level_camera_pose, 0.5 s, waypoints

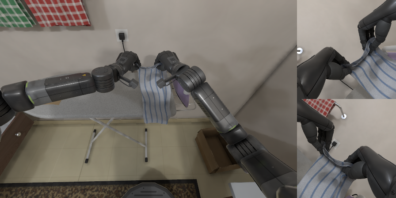R 45 368 530, -29 73 62, -31 -68 66, 0, tips 16 44 124, 22 53 127, 3 48 126, -12 47 122, -27 49 109. L -53 370 531, 28 73 62, -31 68 -66, 0, tips 17 -42 125, 23 -53 127, 4 -45 124, -12 -42 120, -27 -48 110. Base. Head 0 49. Camera 1479, 0 75 66, 100 0 0
R511592383471573562469432566000t500500500i500500500m500500500r500500500l500500500 L487593383528573562469568434000t500500500i500500500m500500500r500500500l500500500 B500500500 E500500

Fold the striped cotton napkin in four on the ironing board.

R512600391470571564470430564000t505537477i496474487m502488493 L486601391528572564470570435000t504460476i495528486m502508495l500499500 E501500
